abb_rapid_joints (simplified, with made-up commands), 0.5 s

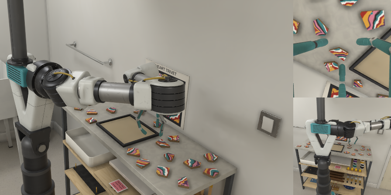R joints 120 73 -123 143 79 -77 -14, 440 -285 119, 20 -3 -98, 10 100 -1, 69, tips 0 -41 199, 36 21 199, -35 21 199. Torso joints 395. Base. Camera -496 -1087 792, 68 63 -38, 69 -72 6
MoveAbsJ [119.7,72.6,-123.4,142.8,78.8,-77.4,-14.3], v10, fine, tool0;
g_MoveTo 69.4;
Set_thumb [0.0,-40.9,199.4];
Set_index [35.8,20.7,199.4];
Set_middle [-35.5,20.6,199.4];
Set_torso [394.9];
Set_base [0.0,0.0,0.0];

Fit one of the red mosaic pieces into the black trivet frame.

MoveAbsJ [114.0,91.4,-126.1,138.0,78.3,-81.1,-54.1], v300, fine, tool0;
g_MoveTo 69.8;
Set_thumb [0.0,-40.7,199.5];
Set_index [35.7,20.2,199.5];
Set_middle [-35.7,20.9,199.5];
